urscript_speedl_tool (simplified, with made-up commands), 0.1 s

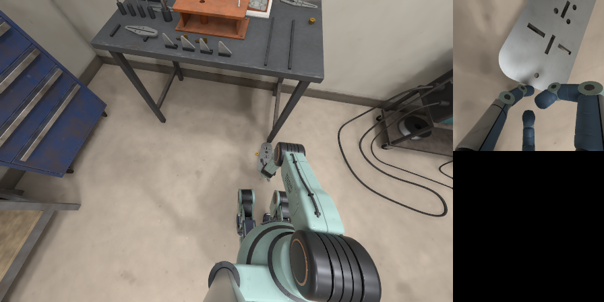R 305 1169 278, 17 97 17, 97 -13 -22, 11, tips 0 3 145, 17 9 108, -16 10 108. Base. Camera 1242, 0 93 37, 100 0 0

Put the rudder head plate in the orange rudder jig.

speedl(in_tool([0.006, -0.053, -0.014, -0.01, -0.04, 0.20]), a=5)
rq_move(224)
set_thumb([0.000, -0.015, 0.007])
set_index([0.000, 0.000, 0.000])
set_middle([0.000, 0.000, 0.000])
set_base([0.000, 0.000, 0.00])
